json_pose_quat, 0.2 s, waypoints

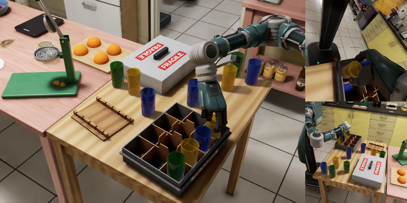R 356 -60 99, -1 -1 -100, -68 73 0, 52, tips 15 12 125, 24 80 126, 7 79 125, -10 42 56, -22 42 51. Camera 130 726 832, 39 -67 -63, -87 -50 0
{"arm": {"position": [0.356, -0.060, 0.099], "rotation": [0.007, 0.366, -0.930, 0.001], "gripper": 0.052, "thumb": [0.015, 0.012, 0.125], "index": [0.024, 0.080, 0.126], "middle": [0.007, 0.079, 0.125], "ring": [-0.010, 0.042, 0.056], "little": [-0.022, 0.042, 0.051]}}

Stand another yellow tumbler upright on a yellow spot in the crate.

{"arm": {"position": [0.357, -0.062, 0.117], "rotation": [0.007, 0.368, -0.930, 0.000], "gripper": 0.066, "thumb": [0.015, 0.007, 0.124], "index": [0.024, 0.087, 0.126], "middle": [0.007, 0.087, 0.125], "ring": [-0.010, 0.040, 0.061], "little": [-0.022, 0.041, 0.055]}}
